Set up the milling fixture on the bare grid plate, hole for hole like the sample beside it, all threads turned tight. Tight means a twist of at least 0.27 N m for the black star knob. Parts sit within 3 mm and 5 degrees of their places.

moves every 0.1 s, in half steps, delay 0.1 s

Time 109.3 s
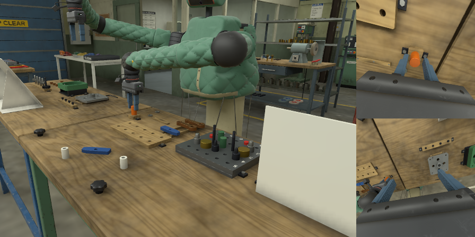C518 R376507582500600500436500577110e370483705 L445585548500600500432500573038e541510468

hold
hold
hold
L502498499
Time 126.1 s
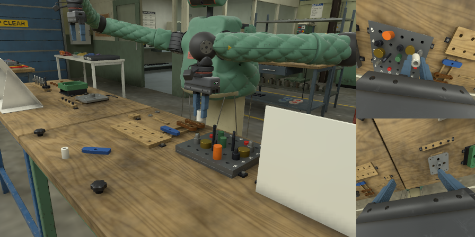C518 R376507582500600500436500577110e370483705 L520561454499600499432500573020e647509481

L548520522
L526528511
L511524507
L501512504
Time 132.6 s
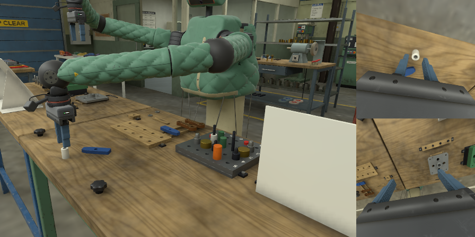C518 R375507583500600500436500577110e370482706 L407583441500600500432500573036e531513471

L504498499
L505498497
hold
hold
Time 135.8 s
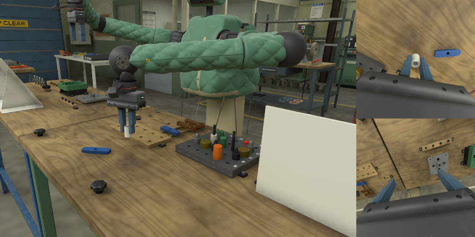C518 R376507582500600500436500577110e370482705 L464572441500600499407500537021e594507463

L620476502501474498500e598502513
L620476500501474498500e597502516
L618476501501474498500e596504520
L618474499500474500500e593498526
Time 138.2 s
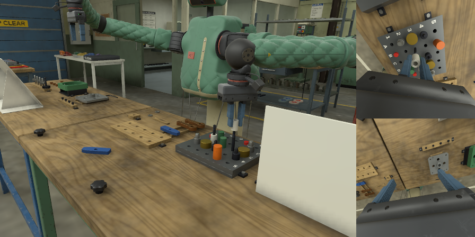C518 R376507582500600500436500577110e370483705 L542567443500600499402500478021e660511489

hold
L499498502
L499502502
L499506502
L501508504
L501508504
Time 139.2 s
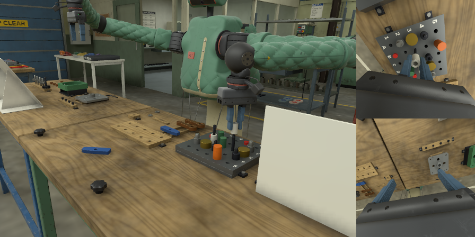C518 R376507582500600500436500577110e370483705 L542570442500600499402500478021e660512489

L499498502
L501512504
L501530504
L499552502
L499564502
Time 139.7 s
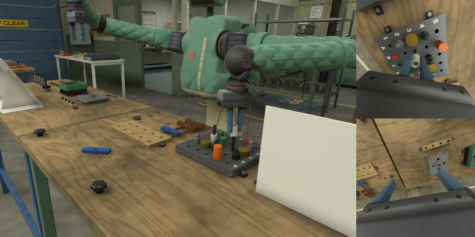C518 R376507582500600500436500577110e370483705 L542574443500600499402500478021e660512489

L499556504
L499538504
L499516504
hold
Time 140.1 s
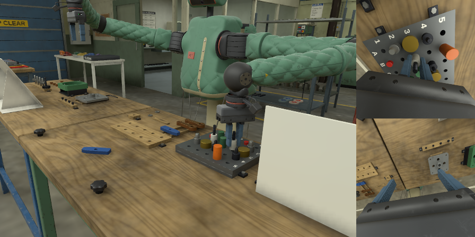C518 R376507582500600500436500577110e370483705 L542585443500600500402500478021e659513489

hold
L499496502500500500510
L499496502500500500505
hold
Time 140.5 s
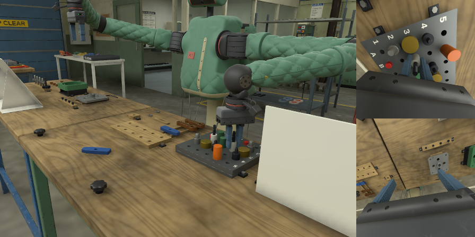C518 R376507582500600500436500577110e370483705 L542585443500600499402500478022e659513489

hold
L501494502
L501482502
L501466504
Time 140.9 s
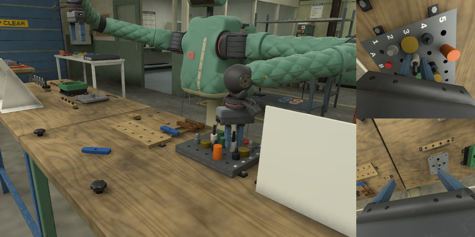C518 R376507582500600500436500577110e370483705 L542584442500600499402500478026e659513489

L501442504
L501424504
L494424513500498500500
L488438528500494500509
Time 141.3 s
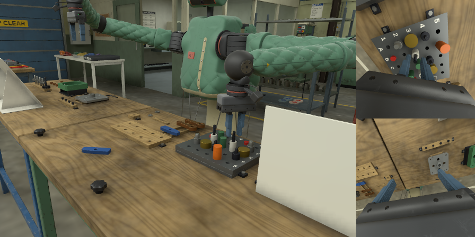C518 R376507582500600500436500577110e370483705 L541571443500600499403500478026e660512489

L475464553500488500500
L462482577500482500500
L451498594500480500500
L449506602500478500500e457496474
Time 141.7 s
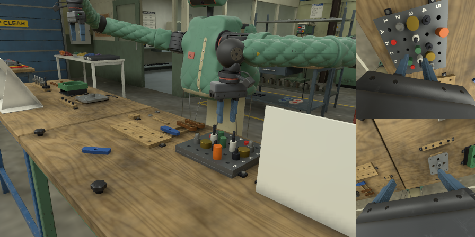C518 R376507582500600500436500577110e370483705 L534567457500600499406500467035e657511487

L448510604500478500500e454494471
Re499498489 L451508601500478500500e450492470
L451508603502478501500
L448506604502478501500
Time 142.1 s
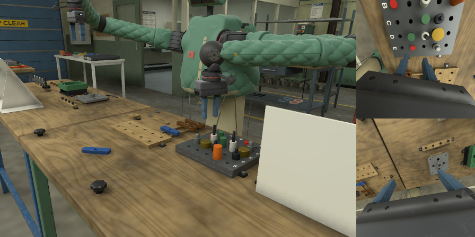C518 R376508582500600500436500577110e370482705 L523570477500600499412500453035e650510482

L449508602502478501500
L450510600500478500500
L451518601500478500500e416498464
L455526595500480500500e415500464
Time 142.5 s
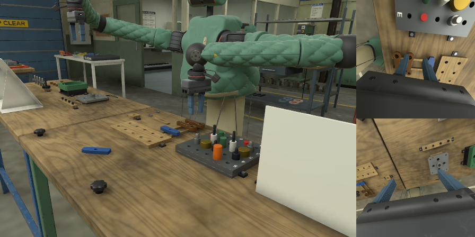C518 R376507582500600500436500577110e370482705 L512573497501600499421500439035e636510475

L465540575502484501500e425506471
L475548551502490501500
L488542530500494500500
L496528513
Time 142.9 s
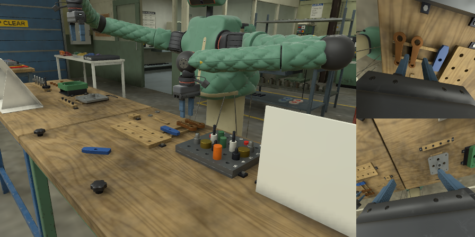C518 R376507582500600500436500577110e370482705 L506582508501600500426500433035e625512471

L499512504
hold
L501498502
hold
hold
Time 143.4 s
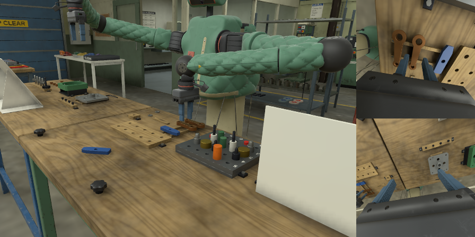C518 R376507582500600500436500577110e370482705 L506584508501600499426500433035e625512470

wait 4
L501512502500498500500
L501528502
L501534502500498500500
L501526502499498502493
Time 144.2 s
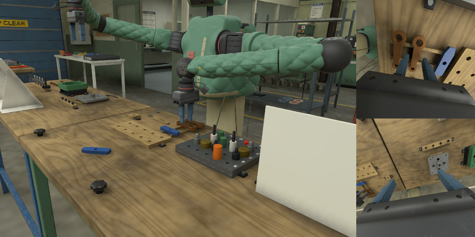C518 R376507582500600500436500577110e370482705 L506588508501600500427501432035e625514470

L501516502
L501506502
hold
L501498502500500500472
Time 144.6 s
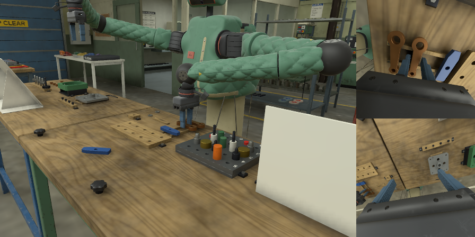C518 R376507582500600500436500577110e370482705 L506591508500600500427500431028e625515470

hold
hold
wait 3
L501484502500502500500
L501468498500506500500
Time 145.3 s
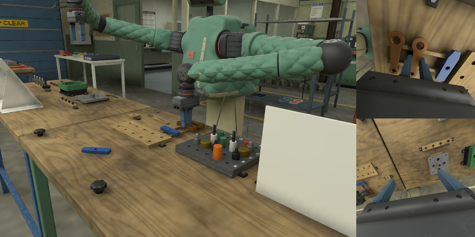C518 R376507582500600500436500577110e370482705 L507591508500600500427500431019e625515471

L503454490500520500500
L505450483500532500500
L506458479500538500500e506486502
L506468477500538500500e504486501
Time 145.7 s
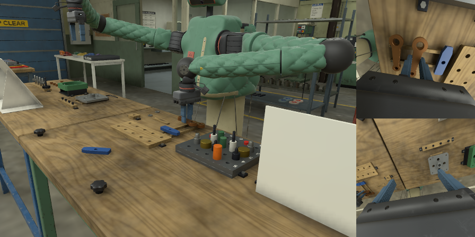C518 R376507582500600500436500577110e370482705 L507583505500600500417500444019e628512472

L506474477498540499500
L506478477498540499500
L504482476500540500500
L506486477500540500500
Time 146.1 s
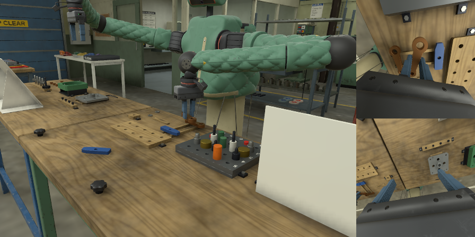C518 R376507582500600500436500577110e370482705 L508579500500600499405500469019e632511473

L506486477500540500500
L506486477498540499500
L504488476498540499500
L506488477500538500500
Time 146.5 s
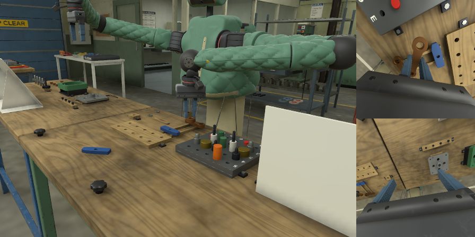C518 R376507582500600500436500577110e370482705 L510577495500600499400500498019e634511474

L506488477500538500500
L506488477500540500500
L506488477500540500500
L506488477500540500500e498494499
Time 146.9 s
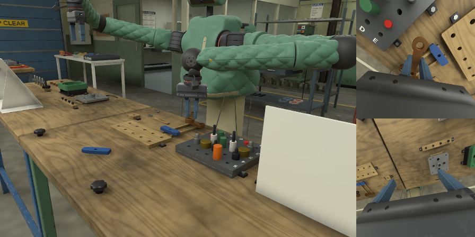C518 R376507582500600500436500577110e370482705 L511576489500600500403500526019e637511475

Re497508489 L506488477498540499500e498492499
L506488479498540499500
L506488477500542500500
L504486476500542500500
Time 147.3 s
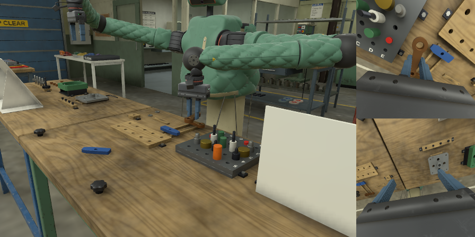C518 R376507582500600500436500577110e370483705 L512574484500600500415500552019e639510476

L506488477499540502500
L506488477499540502500
L507488475500540500500
L506490477498538499500
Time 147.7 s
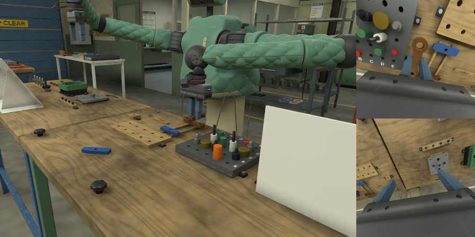C518 R376507582500600500436500577110e370483705 L514573479499600500433499574019e641510477

L506488479498540499500
L506488479500540500500
L506488477500540500500
L506488477500540500500
